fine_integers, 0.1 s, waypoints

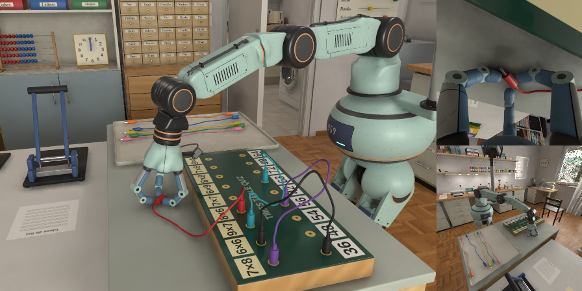R 703 249 2, 19 0 -98, 12 99 3, 27, tips 0 -22 132, 18 11 132, -19 11 132. Base. Camera 762 1005 436, -24 -90 -37, -97 26 0
70316,24891,194,1814,29415,245,2700,0,-2176,13228,1785,1093,13162,-1890,1088,13244,0,0,0

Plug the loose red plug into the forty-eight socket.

70597,24969,-55,1815,29401,223,2770,0,-2141,13236,1860,1105,13272,-1889,1060,13257,1,-50,0
